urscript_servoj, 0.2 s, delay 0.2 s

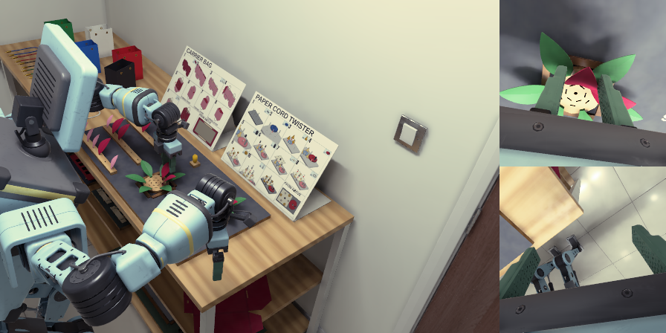R joints 30 116 19 103 118 -97 40, 420 -471 208, 0 0 -100, -35 -94 0, 110. L joints 135 17 -91 83 -82 93 -110, 562 56 82, 2 1 -100, 7 -100 -1, 38. Torso joints 280. Base. Camera 14 -1089 1062, 50 62 -61, 82 -57 9
servoj([0.5288, 2.0190, 0.3312, 1.7904, 2.0610, -1.6870, 0.6959]) # right
rq_move(0) # right
servoj([2.3501, 0.3020, -1.5891, 1.4556, -1.4385, 1.6219, -1.9192]) # left
rq_move(167) # left
set_torso([0.280])
set_base([0.000, 0.000, 0.0000])

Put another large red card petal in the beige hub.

servoj([2.3424, 0.3034, -1.5927, 1.4591, -1.4448, 1.6144, -1.9181]) # left
